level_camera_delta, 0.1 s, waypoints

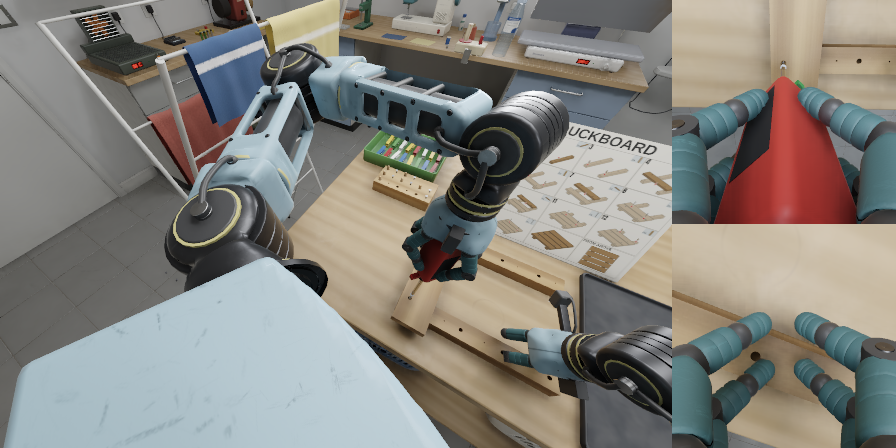R 347 505 106, 5 96 29, 99 0 -16, 14, tips 19 -15 131, 19 15 131, -19 15 131, -19 -15 131. L 159 347 200, -1 100 0, 85 0 -52, 16, tips 20 16 129, 19 -17 129, -19 -16 129, -19 18 130. Base. Head 60 52. Camera 554, 0 78 62, 100 0 0

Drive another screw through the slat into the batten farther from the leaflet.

R500507500500500501501t500500500i500500500m500500501r500497501 L500511501500500501486t497470482i500545466m500544467r500454465 B500500500 E499500
